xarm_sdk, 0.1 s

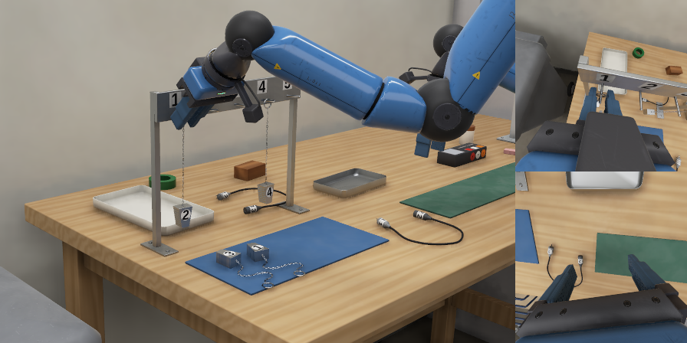R 454 -4 131, 6 11 -99, 29 -95 -9, 94. L 580 547 245, 71 2 -71, 3 -100 0, 19. Camera -472 1335 542, 71 -65 -29, -67 -74 2
right.set_servo_cartesian([453.8, -4.1, 131.3, -175.1, -4.9, 16.4])
right.set_gripper_position(850)
left.set_servo_cartesian([580.0, 547.3, 245.3, 179.9, -44.9, 2.0])
left.set_gripper_position(171)

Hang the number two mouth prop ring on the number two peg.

right.set_servo_cartesian([453.5, -4.3, 131.5, -175.1, -5.0, 16.4])
left.set_servo_cartesian([569.7, 547.7, 248.4, 180.0, -45.0, 2.0])
left.set_gripper_position(0)
